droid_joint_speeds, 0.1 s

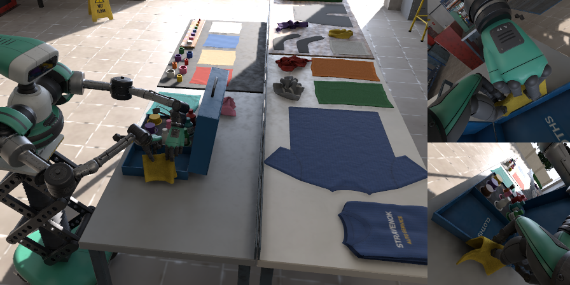R joints 79 31 -72 90 90 -62 -40, 526 19 928, 16 3 -99, 0 100 3, 5, tips 15 30 125, 26 48 125, 8 51 127, -10 43 56, -22 42 51. L joints 88 14 -75 45 111 -78 -61, 600 17 928, -11 -2 -99, -1 100 -2, 5, tips 16 -31 126, 26 -50 126, 3 -51 125, -10 -43 56, -22 -42 51. Torso joints 238. Base. Camera 954 -1339 2002, -10 81 -58, 99 12 0

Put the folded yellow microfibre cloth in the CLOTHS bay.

[-0.03, -0.17, -0.05, -0.11, -0.10, 0.06, 0.05, 1.00, 0.000, 0.000, 0.000, 0.000, 0.000, 0.000, 0.000, 0.000, 0.000, 0.000, 0.000, 0.000, 0.000, 0.000, 0.000, -0.07, 0.12, 0.03, 0.03, -0.02, -0.03, -0.11, 1.00, 0.000, 0.000, 0.000, 0.000, 0.000, 0.000, 0.000, 0.000, 0.000, 0.000, 0.000, 0.000, 0.000, 0.000, 0.000, 0.000, 0.000, 0.000, 0.00]
